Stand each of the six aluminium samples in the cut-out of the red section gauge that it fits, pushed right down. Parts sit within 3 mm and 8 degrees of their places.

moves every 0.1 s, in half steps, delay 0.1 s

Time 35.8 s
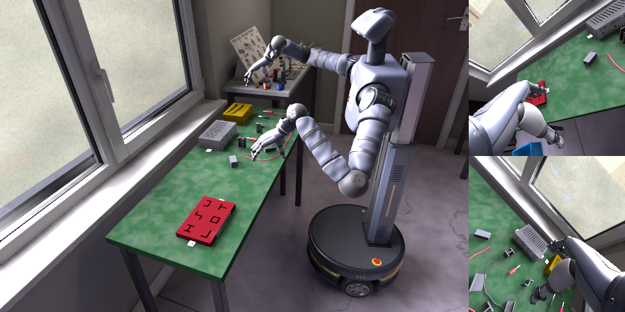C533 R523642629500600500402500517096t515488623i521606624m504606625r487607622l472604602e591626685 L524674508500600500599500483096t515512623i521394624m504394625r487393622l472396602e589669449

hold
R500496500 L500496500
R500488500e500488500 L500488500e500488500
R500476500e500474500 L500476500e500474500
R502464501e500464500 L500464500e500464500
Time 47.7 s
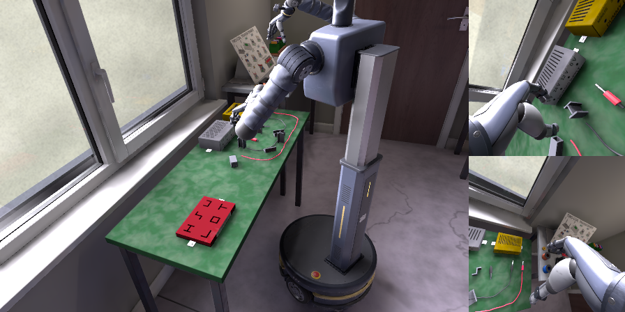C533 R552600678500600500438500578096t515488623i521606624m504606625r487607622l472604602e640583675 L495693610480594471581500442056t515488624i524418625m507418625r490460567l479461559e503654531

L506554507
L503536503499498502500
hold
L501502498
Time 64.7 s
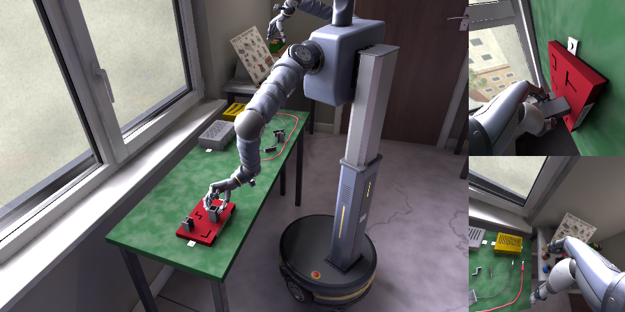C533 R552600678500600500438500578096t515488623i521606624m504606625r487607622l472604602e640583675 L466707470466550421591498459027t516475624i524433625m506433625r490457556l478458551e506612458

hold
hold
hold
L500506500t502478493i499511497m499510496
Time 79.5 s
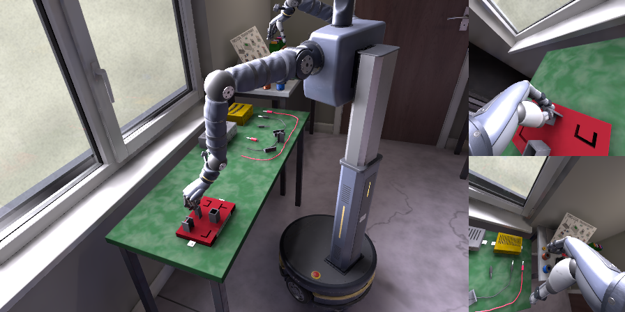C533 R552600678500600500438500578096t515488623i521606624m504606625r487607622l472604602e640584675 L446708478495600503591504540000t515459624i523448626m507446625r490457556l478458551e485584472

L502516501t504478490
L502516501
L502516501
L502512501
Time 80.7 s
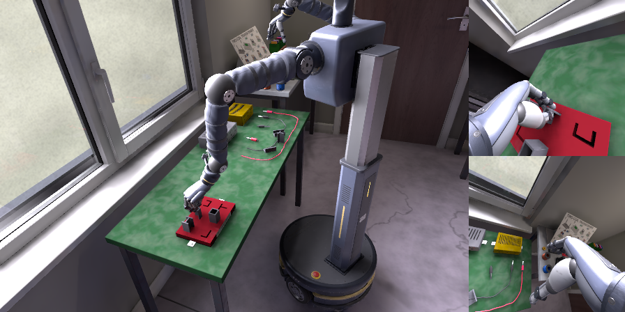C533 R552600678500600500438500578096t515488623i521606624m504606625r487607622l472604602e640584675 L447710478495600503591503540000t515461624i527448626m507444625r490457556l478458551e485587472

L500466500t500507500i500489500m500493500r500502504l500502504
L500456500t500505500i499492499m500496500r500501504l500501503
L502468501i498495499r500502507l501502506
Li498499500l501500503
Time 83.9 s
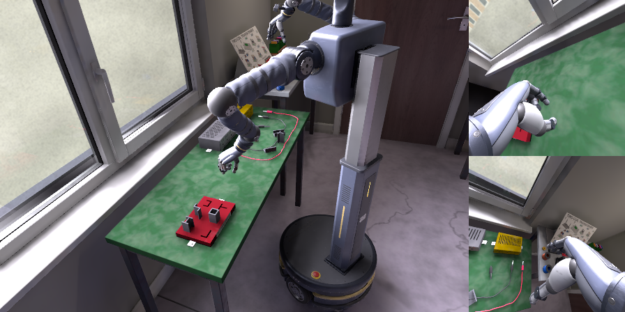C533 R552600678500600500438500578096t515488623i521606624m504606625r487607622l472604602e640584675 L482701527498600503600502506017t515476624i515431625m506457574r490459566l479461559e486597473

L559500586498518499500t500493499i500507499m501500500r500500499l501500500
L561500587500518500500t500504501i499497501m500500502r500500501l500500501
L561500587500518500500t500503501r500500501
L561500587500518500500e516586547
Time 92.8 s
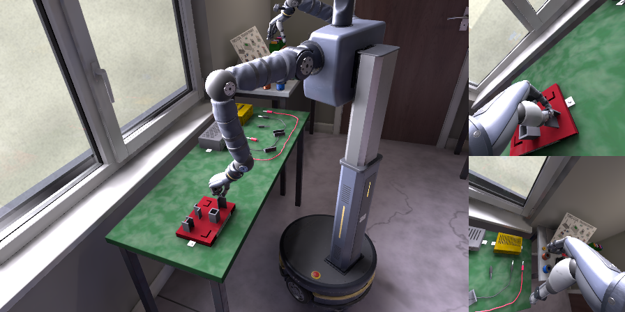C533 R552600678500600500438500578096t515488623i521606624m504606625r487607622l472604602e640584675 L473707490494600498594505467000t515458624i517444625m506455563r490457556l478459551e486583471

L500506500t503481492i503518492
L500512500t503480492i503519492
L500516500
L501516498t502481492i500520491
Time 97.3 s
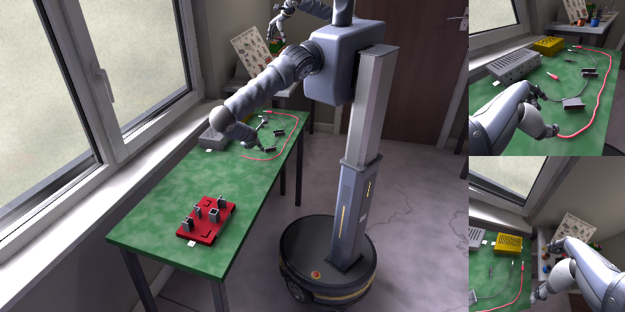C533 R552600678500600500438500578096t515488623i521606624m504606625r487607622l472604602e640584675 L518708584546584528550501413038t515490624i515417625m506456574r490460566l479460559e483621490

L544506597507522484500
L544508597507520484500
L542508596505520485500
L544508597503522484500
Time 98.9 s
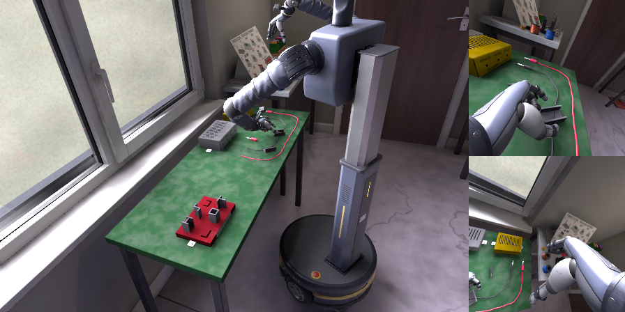C533 R552600678500600500438500578096t515488623i521606624m504606625r487607622l472604602e640584675 L545714638579561508509500400038t515490624i515417625m506456574r490460566l479460559e492638550

L500520500t500495500i500505500
L500518500t500496500i500505500
L500512500t500496500i500505500
L500508500i500505500
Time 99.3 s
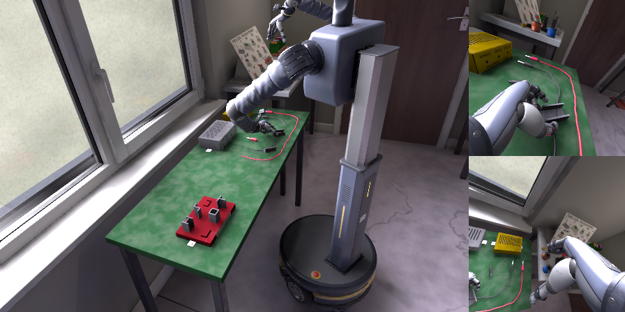C533 R552600678500600500438500578096t515488623i521606624m504606625r487607622l472604602e640584675 L544718638579561508510500401029t515484624i515423625m506456574r490460566l479460559e495640551

Lt500496500i500505500
Lt500496500i500505500
L500500500t500496500i500505500
Lt500496500i500505500
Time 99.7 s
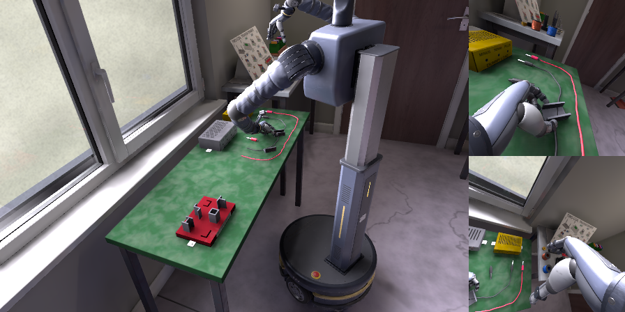C533 R552600678500600500438500578096t515488623i521606624m504606625r487607622l472604602e640584675 L544719638579561508510500401023t515481624i515428625m506456574r490460566l479460559e496641551

Lt500498499i500503499
Lt500493498i501507498m500500498r500499498l500500499
Lt500489498i501511497m500500497r500500497l500500497
Lm500500497r500500497
L500496500t501488498m500500497r500500497l501500498
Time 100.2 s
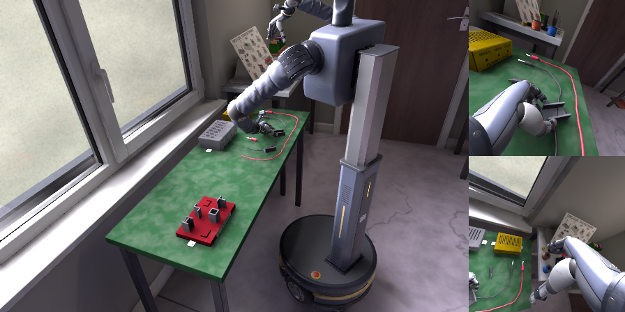C533 R552600678500600500438500578096t515488623i521606624m504606625r487607622l472604602e640584675 L544719638579561508510500401020t515478624i515431625m506456572r490460564l479460557e496641551

L499484497499502502500t501489498m500500497r500500497l501499498
L497468497499506502500m500500497r500500497l501499498
L493460490499514506500m500500497r500500497l500500498
L489458482499524511500m500500497r500499497l500500498
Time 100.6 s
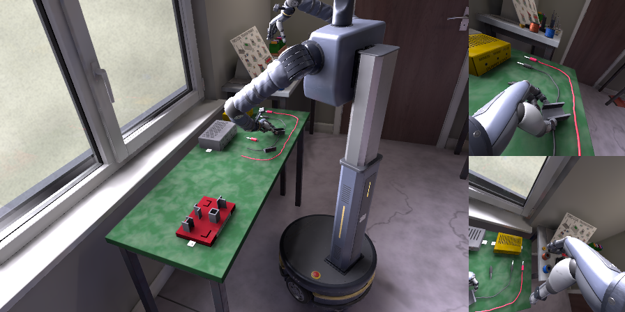C533 R552600678500600500438500578096t515488623i521606624m504606625r487607622l472604602e640584675 L544715637578562505507500400019t515478624i515431625m507456568r490460560l479460554e493638551

L485456475500530513500
L480456471500534513500m500500497r500499498l500499498
L479460469502536514500
L480464467502538514500
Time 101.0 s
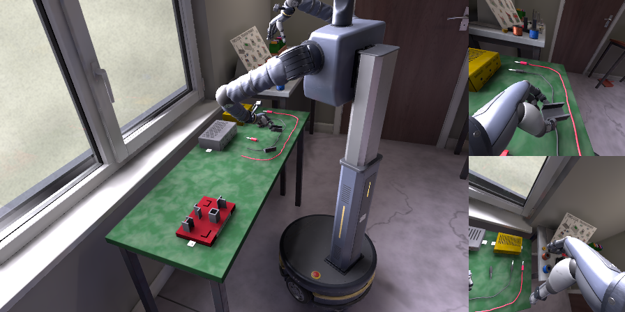C533 R552600678500600500438500578096t515488623i521606624m504606625r487607622l472604602e640584675 L540706631571570489484500401019t515478624i515431625m507456565r490459557l479459552e485625554

L477470463502536514500m500499498r499499499l500499499
L476478461505536513500
L476484456507536514500
L478488457505534513500
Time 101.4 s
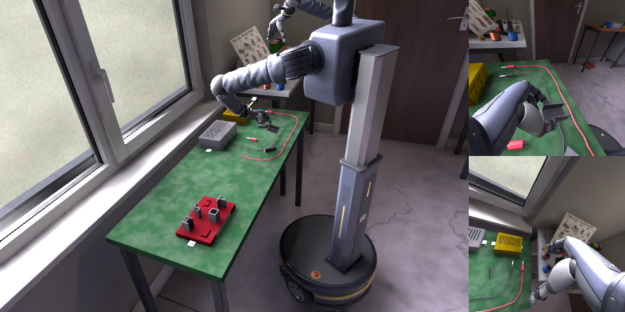C533 R552600678500600500438500578096t515488623i521606624m504606625r487607622l472604602e640584675 L535701624559577475461500408020t515478624i515431625m507455563r490458556l478458551e481615556

L484494473503522508500
hold
hold
hold
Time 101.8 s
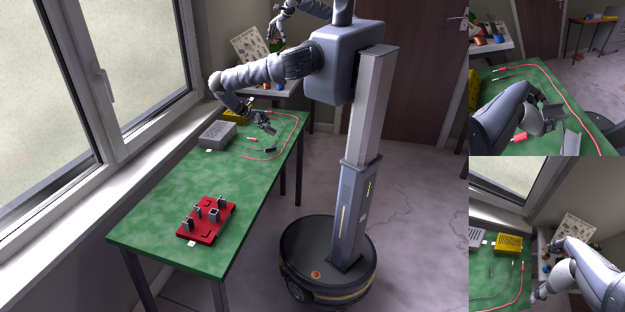C533 R552600678500600500438500578096t515488623i521606624m504606625r487607622l472604602e640584675 L531699617550581469447500415020t515478624i515431625m507455562r490458556l478458551e479611555

hold
hold
L489498480505514504500
L477498459507530510500
L472498450509536513500
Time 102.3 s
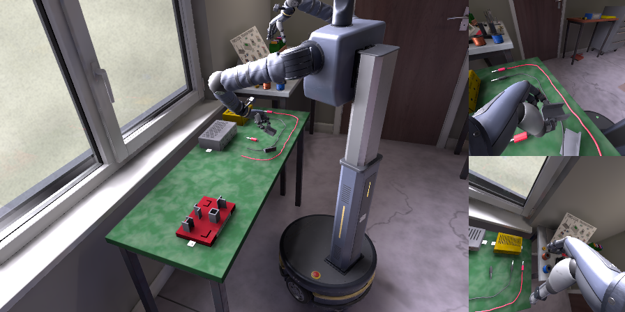C533 R552600678500600500438500578096t515488623i521606624m504606625r487607622l472604602e640584675 L531699617549581468446500416020t515478624i515431625m507455562r490458556l478458551e479610555

L472498450510536511500
L471498447511536509500
L470498449511536509500
L471498447511536509500
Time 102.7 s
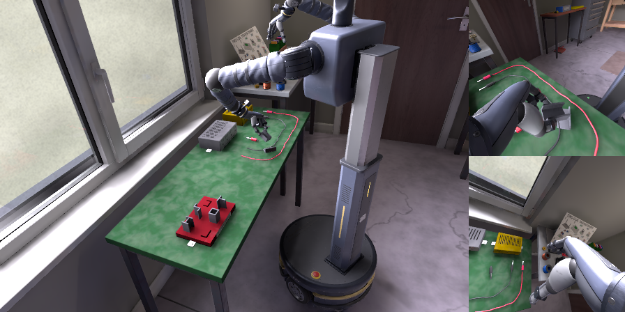C533 R552600678500600500438500578096t515488623i521606624m504606625r487607622l472604602e640584675 L524699605531588464423500436020t515478624i515431625m507455562r490458556l478458551e476606552

L473498448512534508500
L473500448513534506500
L471498447513536506500
L470498449515536507500
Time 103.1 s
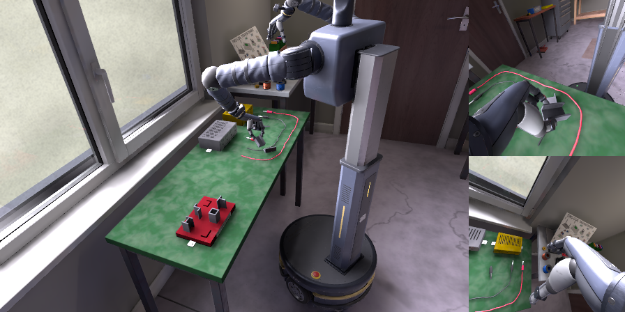C533 R552600678500600500438500578096t515488623i521606624m504606625r487607622l472604602e640584675 L517699593516593466409501458020t515478624i515431625m507455562r490458556l478458551e474603546

L471500447515536505500
L472500446514536504500e491496463
L471498447514536502500e491502452
L470498449515534500500e492500450
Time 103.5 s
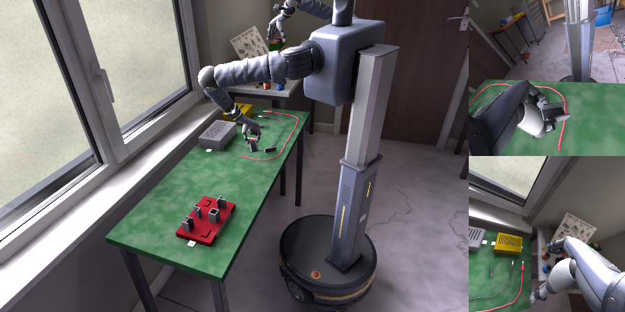C533 R552600678500600500438500578096t515488623i521606624m504606625r487607622l472604602e640584675 L510699582504597474401500484020t515478624i515431625m507455562r490458556l478458551e471600539

L471500447513532500500e494496455
L475500453511530501500e496494465
L478500461509526500500
L479498464510526498500
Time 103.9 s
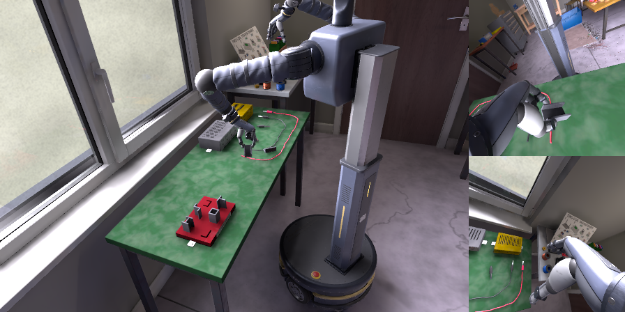C533 R552600678500600500438500578096t515488623i521606624m504606625r487607622l472604602e640584675 L503699572499599485400500509020t515478624i515431625m507455562r490458556l478458551e470600529

L478498461510526498500
L474500455512528497500
L470500449513532495500e502502448
L469500446513536495500e504504449
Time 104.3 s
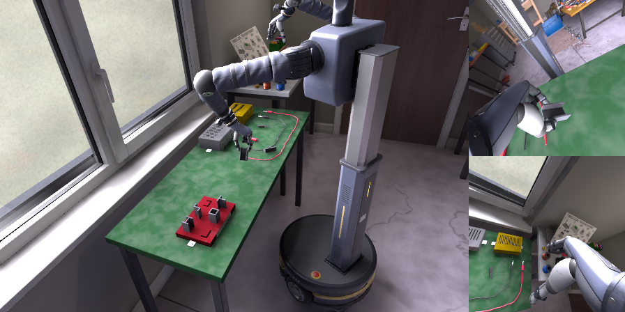C533 R552600678500600500438500578096t515488623i521606624m504606625r487607622l472604602e640584675 L498699564499600493404501529020t515478624i515431625m507455562r490458556l478458551e469598521

L468500446513536495500
L467500447512536492500
L468500446510536492500
L469500448510534492500
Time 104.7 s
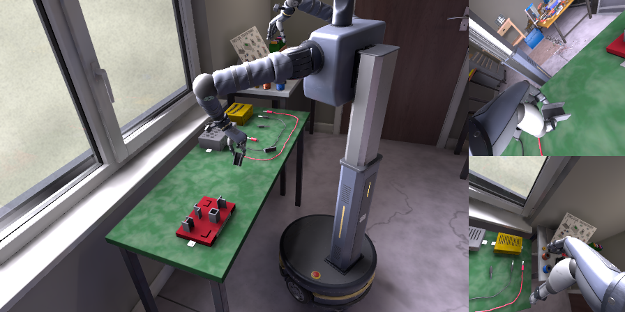C533 R552600678500600500438500578096t515488623i521606624m504606625r487607622l472604602e640584675 L491699552503600504416501554020t515478624i515431625m507455562r490458556l478458551e470598510

L467500447510534492500
L467500447511536490500
L467500447509536489500
L466500449509536489500t500489498i502511498r500499499
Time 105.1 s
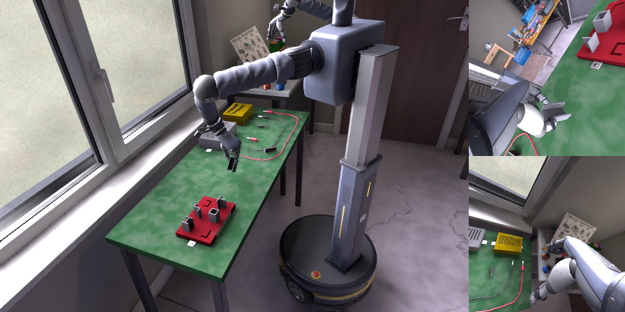C533 R552600678500600500438500578096t515488623i521606624m504606625r487607622l472604602e640584675 L485699542511599510430501571020t515478624i515431625m507455562r490458556l478458551e471597503

L466500449508536488500
L466502449506536487500
L467502452506536487500
L465500451506534487500
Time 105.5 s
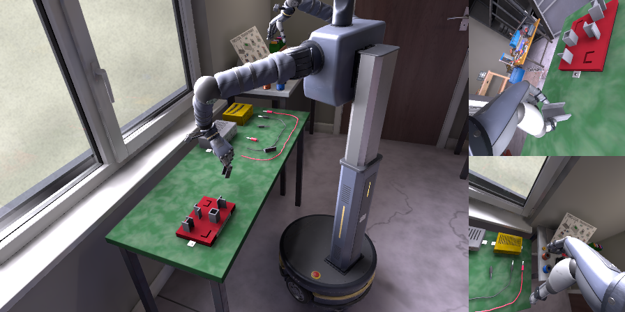C533 R552600678500600500438500578096t515488623i521606624m504606625r487607622l472604602e640584675 L477699530525596511455501589020t515478624i515432625m507455562r490457556l478458551e473596497

L466500449505534485500
L468500450505536485500
L465502451502536486500
L465502451500536487500
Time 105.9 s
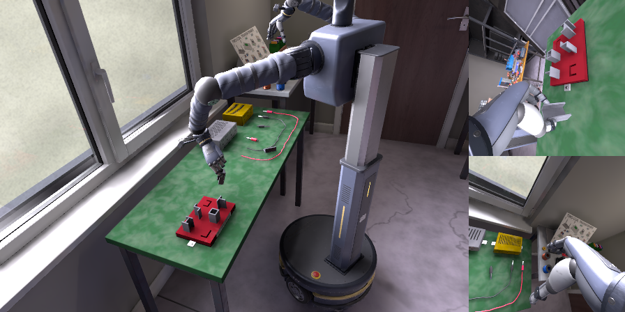C533 R552600678500600500438500578096t515488623i521606624m504606625r487607622l472604602e640584675 L470699519538592507480500598020t515478624i515432625m507455562r490457556l478458551e474596495

L467502452500536485500
L469502453500536485500
L469502453500536487500e503512493
L469504453498536486500
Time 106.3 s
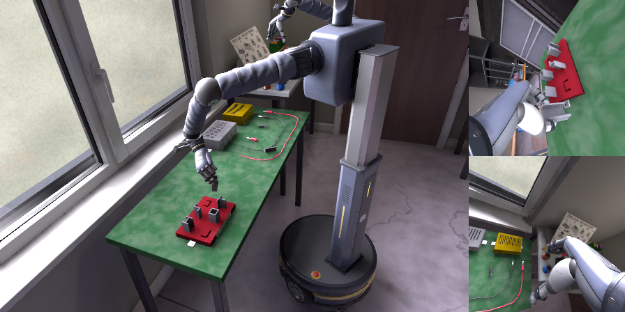C533 R552600678500600500438500578096t515488623i521606624m504606625r487607622l472604602e640584675 L464699509548588498504501600020t515478624i515432625m507455562r490457556l478458551e474596494

L469506453495534487500
L472506461497530488500
L477508468498526490500
L484516477498518495500
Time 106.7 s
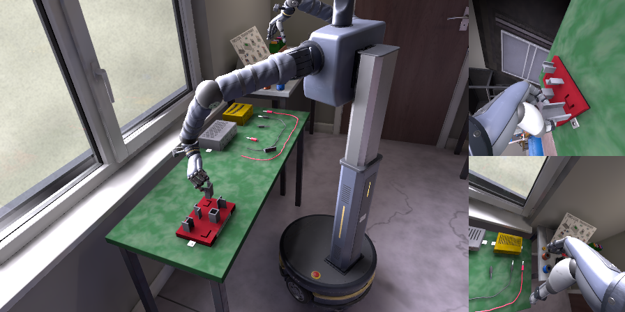C533 R552600678500600500438500578096t515488623i521606624m504606625r487607622l472604602e640584675 L456700497555581481532501595020t515478624i515432625m507455562r490457556l478458551e474599494

L492522488497510497500
L496516494498506499500
hold
hold
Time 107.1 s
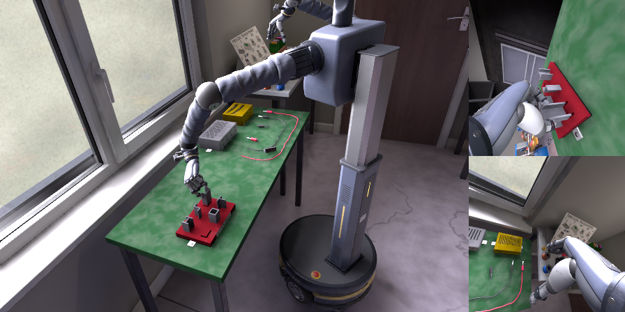C533 R552600678500600500438500578096t515488623i521606624m504606625r487607622l472604602e640584675 L454704494556579474541501591020t515478624i515432625m507455562r490457556l478458551e474601497

Lt502489498
hold
L501502503498496499500
L501506503498494499500
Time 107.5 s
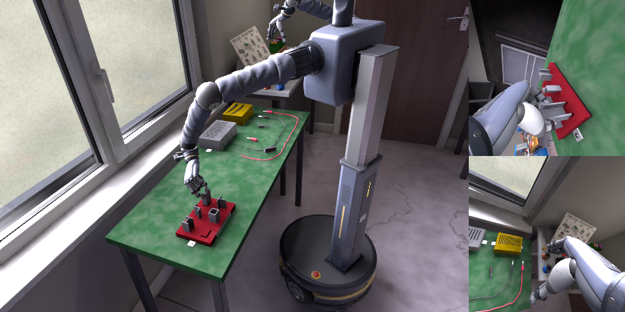C533 R552600678500600500438500578096t515488623i521606624m504606625r487607622l472604602e640584675 L454704494555579474541501591020t515478624i515432625m507455562r490457556l478458551e474601496

L501508503
L500510500
L501510498
L501510498
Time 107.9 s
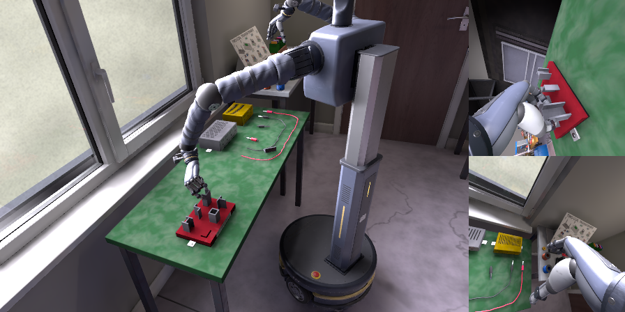C533 R552600678500600500438500578096t515488623i521606624m504606625r487607622l472604602e640584675 L454706494556579475539502592020t516478624i515432625m507455562r490457556l478458551e473602498

hold
L499504502
hold
hold
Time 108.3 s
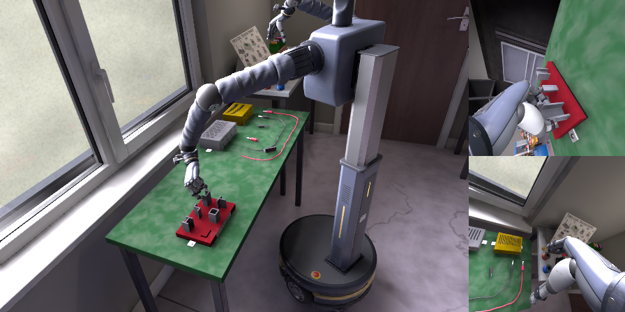C533 R552600678500600500438500578096t515488623i521606624m504606625r487607622l472604602e640584675 L454707494556579475539501592020t515478624i515432625m507455562r490457556l478458551e473603499

L503506499t501486497i501513496m500500501
L503512499t502480495i503519494
L502516501500502500500t502479495i503520494
L502516501t503478495i503521494
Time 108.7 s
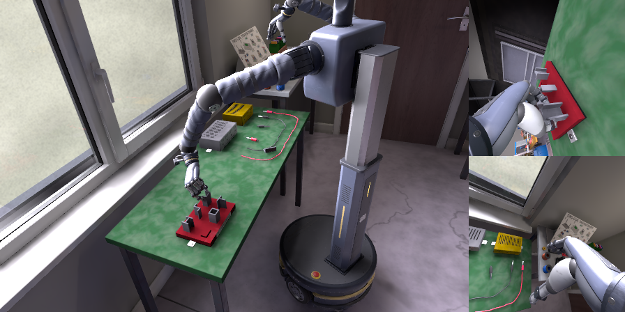C533 R552600678500600500438500578096t515488623i521606624m504606625r487607622l472604602e640584675 L454708494556579475539501592019t515478624i516432625m507455563r490457556l478458551e473604500

L502516501
L503516499
hold
L503510499500502500500
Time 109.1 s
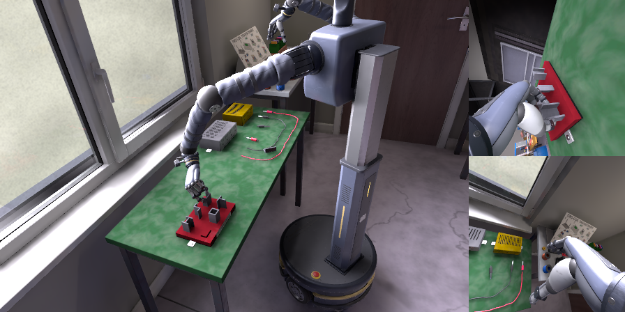C533 R552600678500600500438500578096t515488623i521606624m504606625r487607622l472604602e640584675 L454710494556579474540502592018t514477624i514431625m507455563r490457556l478458551e473606502

hold
L501510498500500500500
hold
Lt504485497i503516496
L503506499t501495499i501506499
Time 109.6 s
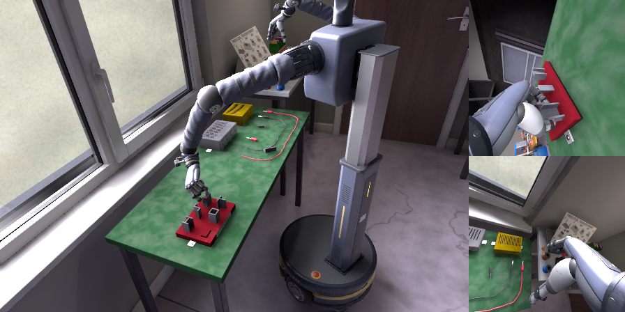C533 R553600678500600500438500578096t515488623i521606624m504606625r487607622l472604602e640584675 L454710494556579474540502592018t513477624i514431625m507455563r490457556l478458551e473606502

L501502498t500501500i500499500
L501502498t500502500i500498500
L503498499t500503500i500497500
L503490499t500504500i500496500
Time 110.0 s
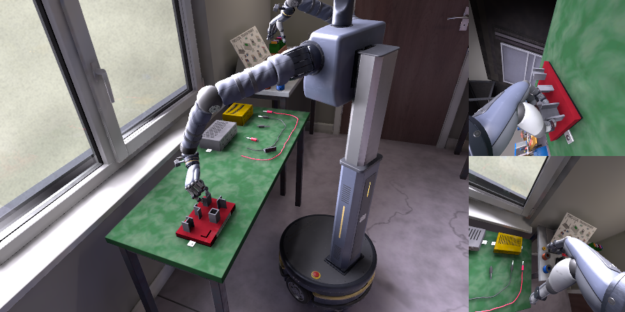C533 R552600678500600500438500578096t515488623i521606624m504606625r487607622l472604602e640584675 L454711494556579474540502592022t513479624i514429625m507455563r490457556l478458551e473606501

L501482498t501506500i500494500m500501505r500500503l500502504
L500468500t501504500m500502507r500501503l500501503
L500460500m500501507r500502507l501502505
L500472500i501499500m500500506r500501503l500500503
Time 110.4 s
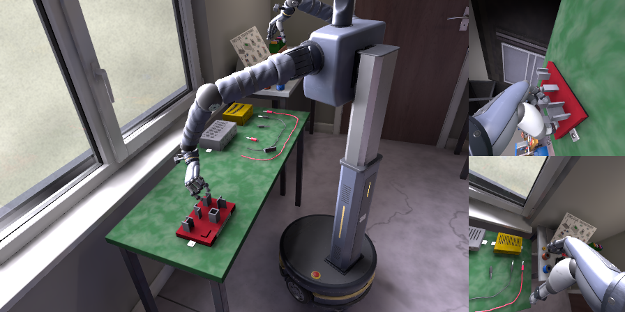C533 R552600678500600500438500578096t515488623i521606624m504606625r487607622l472604602e640584675 L454705494556579474540502592029t514484624i514423625m507457569r490458559l478459554e473603499

Lr500500502l500500503
Lt501500500r500500502l500500502
Lm500500501
Lr500500502
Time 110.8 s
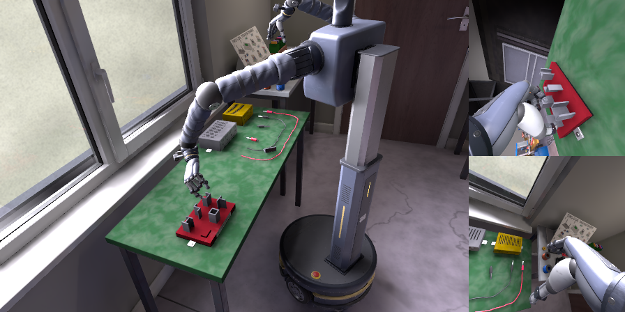C533 R552600678500600500438500578096t515488623i521606624m504606625r487607622l472604602e640584675 L454703494556579474540502592030t515484624i515422625m507456573r490459563l478460557e474601496

Lr500500502l501500501
L502490501t500492500i500508500r500501503l501501502
L506472507501498503500t500498500i500502500r500501502
L522470523503496508500t501491499i501509499m500500499r500500499l500500499
L544486549508492517500t500497500i500505500m500500501r500500501l501500500
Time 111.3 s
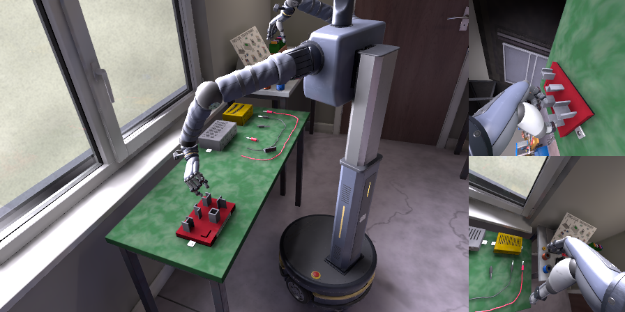C533 R552600678500600500438500578096t515488623i521606624m504606625r487607622l472604602e640584675 L455700495555579475539502592023t515480624i515427625m507457574r490460566l479461560e474599494

L561500568509486524500r500500501l500500501
L570506578509484528500t499499501i499503501r500500501l500500501
L573508582511484529500t500497501
L574510584511484529500i500502500e490504526
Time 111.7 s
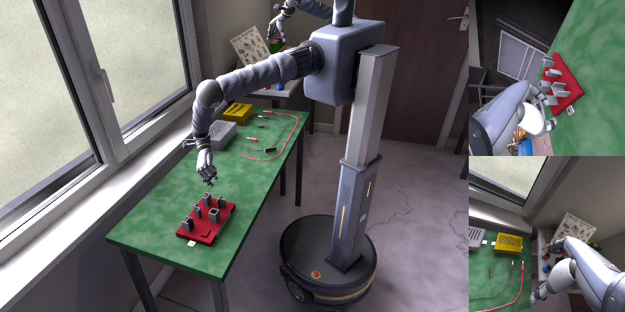C533 R552600678500600500438500578096t515488623i521606624m504606625r487607622l472604602e640584675 L466699508543589484531502595018t515477624i515432626m507457574r490460566l479461560e475597491

L574510584508482530500t500497500
L574508584506482529500
L576508583506482529500
L574510584506484531500
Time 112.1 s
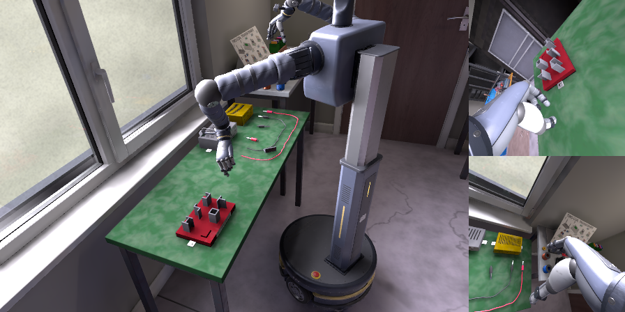C533 R552600678500600500438500578096t515488623i521606624m504606625r487607622l472604602e640584675 L480702525525597493521502598014t515474625i515434626m507457575r490460566l478461560e473600500

L575510582506484531500
L576510585503484532500e499544603
L576510585503482532500e509548614
L576510585501482531500
